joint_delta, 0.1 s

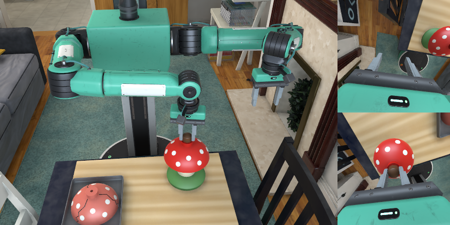R joints 99 -8 -93 80 -80 87 -83, 501 196 209, 0 0 -100, -17 -99 0, 31. L joints 109 82 -88 114 101 -108 34, 447 466 302, 1 0 -100, 1 -100 0, 66. Torso joints 543. Base. Camera 1269 92 908, -79 4 -61, 6 100 -1

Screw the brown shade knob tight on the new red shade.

R509501489500511490767470 L500499500500500500501500 B500500500
